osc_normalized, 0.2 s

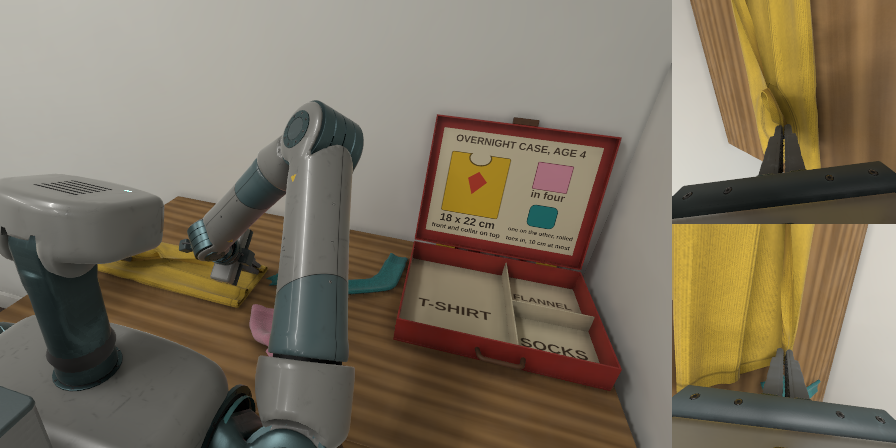R 605 80 26, 70 0 -71, 71 1 70, 4. L 524 393 37, 67 0 -74, -74 -1 -67, 4. Base. Camera -202 -340 651, 85 22 -48, 29 -96 6

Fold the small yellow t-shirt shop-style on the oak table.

[0.023, 0.001, 0.018, 0.000, 0.000, 0.000, 1.00, 0.037, 0.002, 0.073, 0.000, 0.000, 0.000, 0.91, 0.000, 0.000, 0.000]
